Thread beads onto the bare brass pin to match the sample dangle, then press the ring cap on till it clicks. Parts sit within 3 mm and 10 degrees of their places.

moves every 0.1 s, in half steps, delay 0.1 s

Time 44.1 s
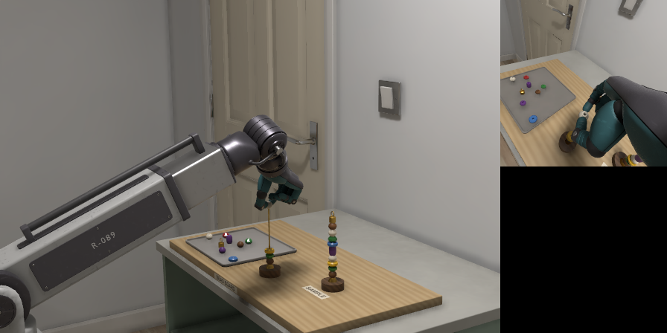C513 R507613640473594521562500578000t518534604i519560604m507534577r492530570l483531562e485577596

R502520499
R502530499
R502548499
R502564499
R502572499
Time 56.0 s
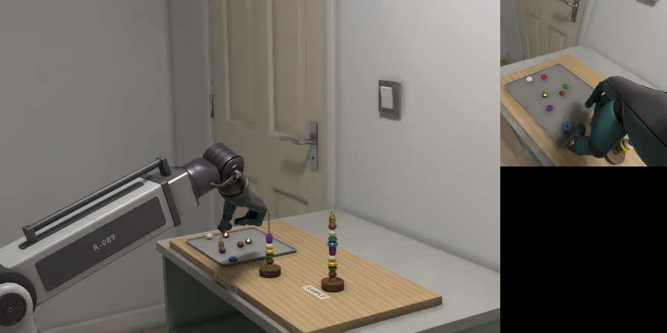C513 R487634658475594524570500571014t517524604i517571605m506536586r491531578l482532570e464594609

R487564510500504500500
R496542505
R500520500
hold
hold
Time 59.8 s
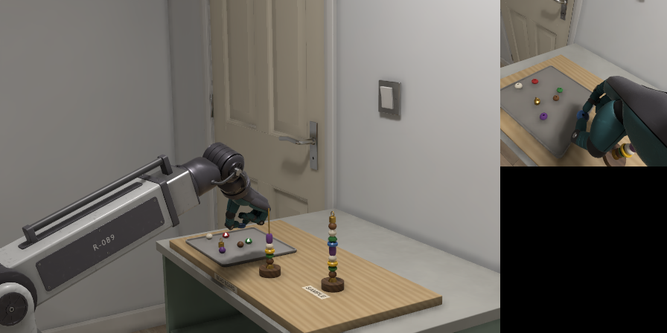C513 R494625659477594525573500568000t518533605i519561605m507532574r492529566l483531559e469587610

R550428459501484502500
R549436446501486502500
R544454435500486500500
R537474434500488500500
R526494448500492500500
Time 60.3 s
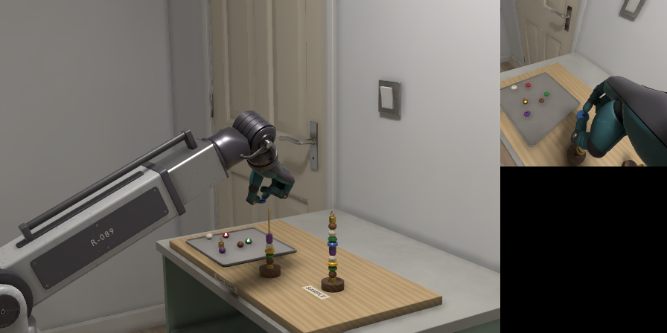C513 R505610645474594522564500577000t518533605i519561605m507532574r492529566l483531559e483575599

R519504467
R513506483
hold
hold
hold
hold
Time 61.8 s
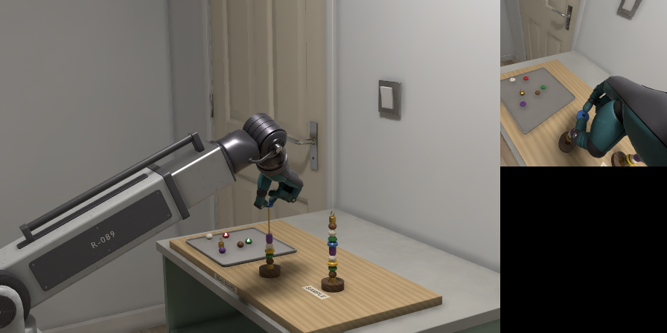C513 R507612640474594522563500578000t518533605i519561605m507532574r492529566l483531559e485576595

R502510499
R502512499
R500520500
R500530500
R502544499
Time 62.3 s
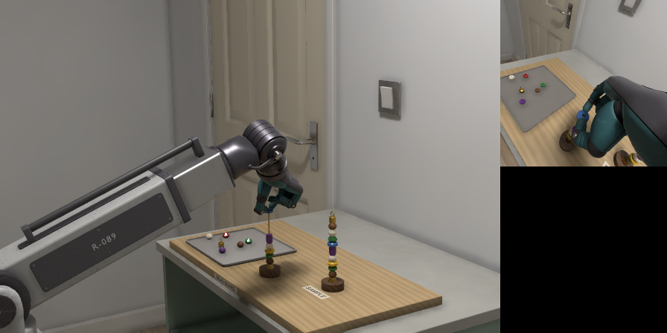C513 R507617640473594522563500578000t518533605i519561605m507532574r492529566l483531559e484580595

R502554499
R502548499
R502532499
R502516499
hold
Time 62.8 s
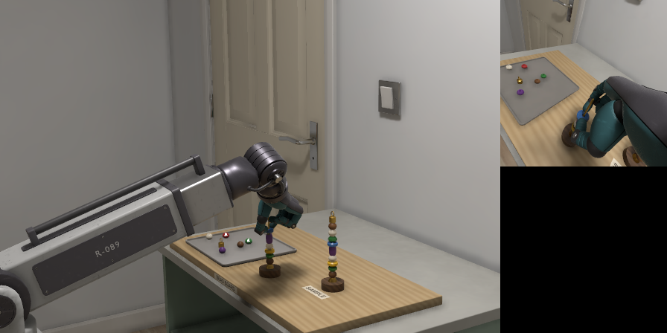C513 R507626640473594522563500578000t518533605i519561605m507532574r492529566l483531559e484588595

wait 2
R502502499t499501499i500497499r500500499
Rt500500499i500500499r500500501l500500501
Rt500499500i500501500r499500500l500500499
R503496501r500500499l501500500
R503488501t500498500i500501500r500500499l501500500
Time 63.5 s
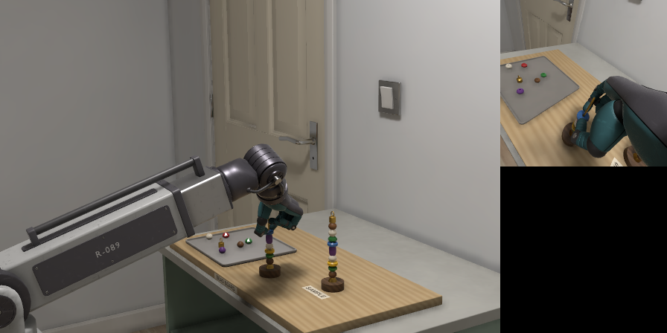C513 R507627640474594522563500578000t518532605i519562605m507532574r492529567l483531558e484588595

R500476500t500497500i499504501m500501504r500500503l500500504
R500452500t500494501i499507501m500502508l500500505
R499436503501504502500t500495499i499507500m500503509r500500503l500499506
R496440524501518502500m499503508r500501503l500500506
R488456548500530500500r500501503
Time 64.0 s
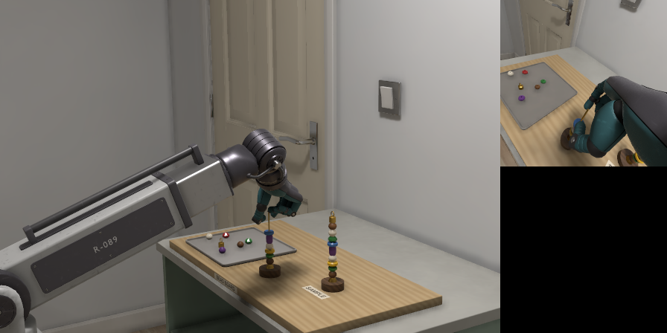C513 R506616641474594523565500576011t518526604i518569606m507535582r492529571l483530563e482578597

R481482568500534500500r499501503l500501504
R479504579500534500500m500500502r499501503
R479522584500536500500r500501503l500501502
R478530582500536500500m500500501l500501502
R478536578500536500500l500501502
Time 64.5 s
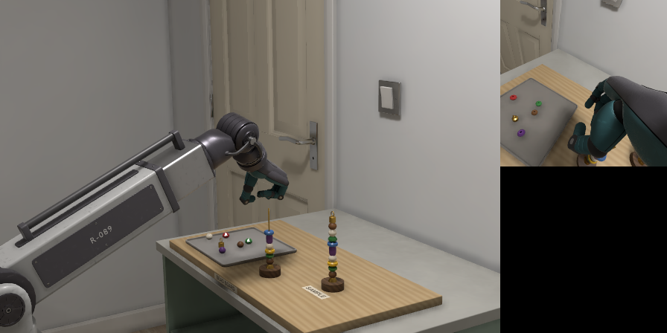C513 R501615660482594529585501552013t518525604i518570605m506536587r492531577l482531568e469579616

R479540577502536499500r500500501l500501502
R480546574502536499500
R481552571500534500500
R482558566500534500500
R483562560500536500500
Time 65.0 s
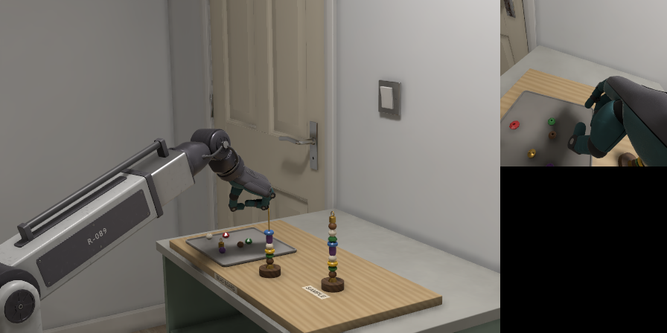C513 R496627680492594533597501523013t518525604i518570605m506536587r492531578l482532570e458589637

R485566552502536499500
R489564542502530499500
R495554527500518500500
R499538513500508500500
R499518503
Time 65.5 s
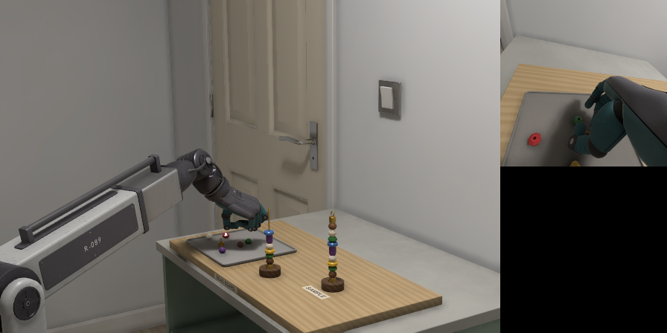C513 R493642691501594535600500498013t518525604i518570605m506536587r492531578l482532570e452601650

hold
R502500499
hold
R504502500t500501501i500498500
R511510498498500501500t500505501i500495500
R516520499t500505500
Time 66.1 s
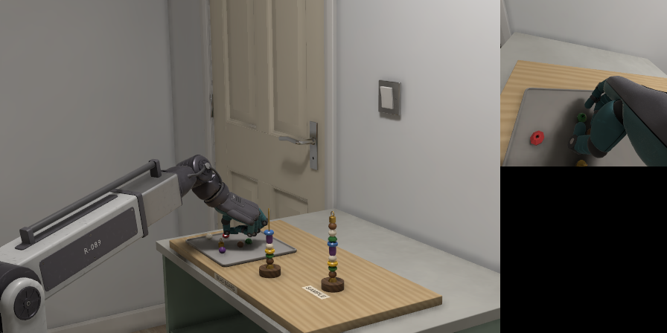C513 R494645691501594534600500498010t518527604i518568605m506536587r492531578l482532570e452602650

R513524499i501495499
R507522500i501495499
R502514499t500501500i501495499
R502506499t500502500i501495499
Rt500503500i501495499
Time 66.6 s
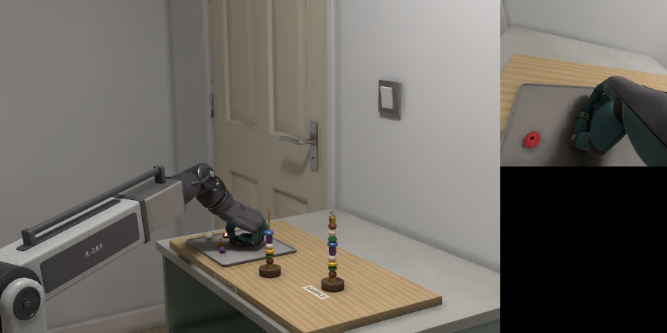C513 R495649691501594534600500498002t518531604i519561604m506536587r492531578l482532570e454606651

Rt500504500i500495499
Rt500500499i500499499
Rt500503498i500498498m500499497r500499497l501500498
Ri500497498m500498496r500499496l501499496
Rt500504498m500498496r500499496l502499496
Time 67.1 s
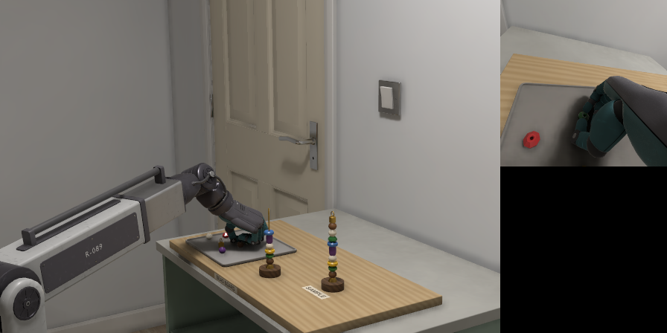C513 R495649691501594534600500498000t518533604i519559604m506535584r492531576l482532568e454606651

Ri501495498m501498496r500499496l501499496
Rm501498496r500499496l501499496
Rm500499496r500499496l501499496
R502500499m500499496r500499496l501500497
R502498499m500499496r500499496l501500498
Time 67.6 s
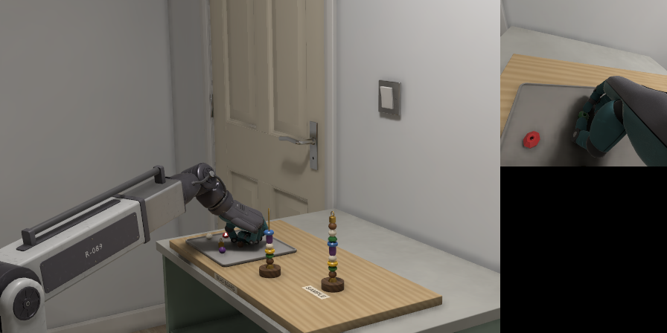C513 R495649691501594534600500498000t518534604i519560604m507533578r492529570l483530562e454606651

R503496501
R503492501m500500497r500500497l500500499
R502478499
R501464494500498500500
R503444486500490500500
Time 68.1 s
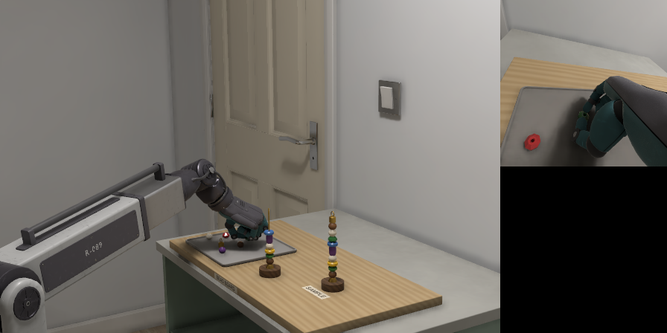C513 R495645691501594534600500498000t518534604i519560604m507532574r492529568l483530560e454602650

R507428477501480502500m500501499r500500498
R512422466501472502500
R515424455500466500500
R515432446500462500500
R518438439500462500500
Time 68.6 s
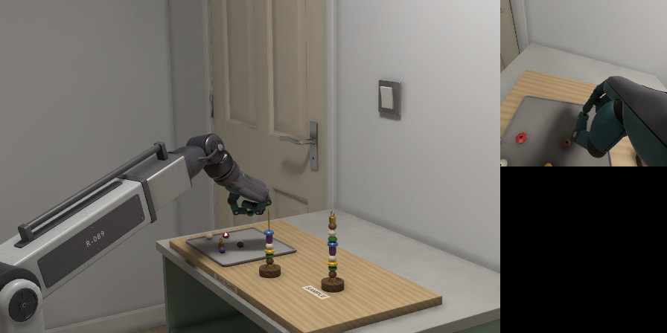C513 R497626682492594533597500524000t518534604i519560604m507533573r492529567l483530559e460587637

R520444433500462500500
R520450431501462502500
R522456425501462502500
R522462422500462500500
R523470420500462500500
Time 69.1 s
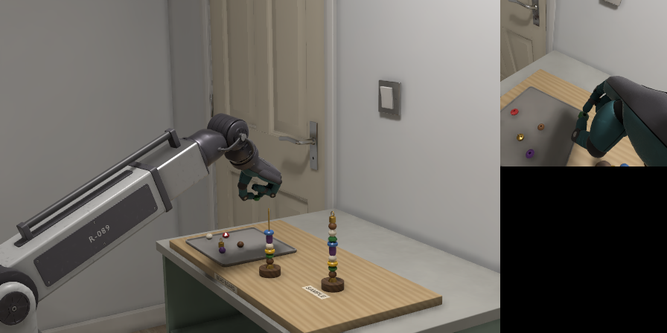C513 R501613663481594528583500555000t518534604i519560604m507533573r492529567l483530559e472576616

R523478417498464501500
R523486417499464503500
R523494420499466503500
R519504436498476501500
R513508457
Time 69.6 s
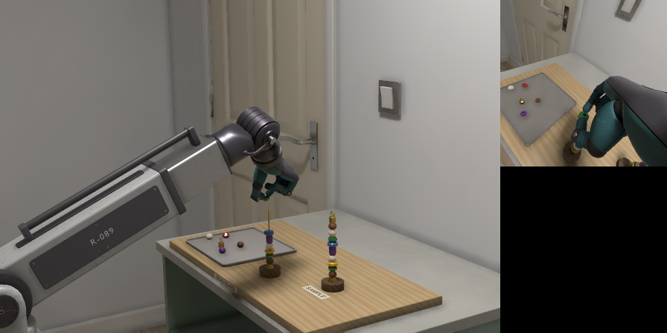C513 R506610643474594522563500577000t518534604i519560604m507533573r492529567l483530559e484574598

R508506479498496501500
hold
R502502499
hold
hold
hold
